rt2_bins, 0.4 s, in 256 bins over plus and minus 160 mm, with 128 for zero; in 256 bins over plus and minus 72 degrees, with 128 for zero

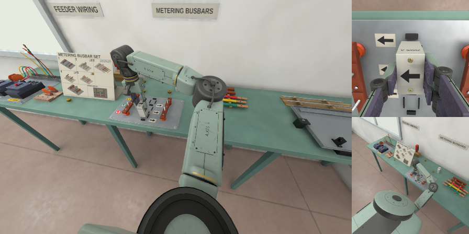R 688 306 97, 4 -6 -100, -1 100 -6, 33. Base. Head 12 45. Camera 236 17 500, 69 15 -71, 21 -98 0

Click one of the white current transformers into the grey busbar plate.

0 128 128 126 128 128 128 212 128 128 128 128 128
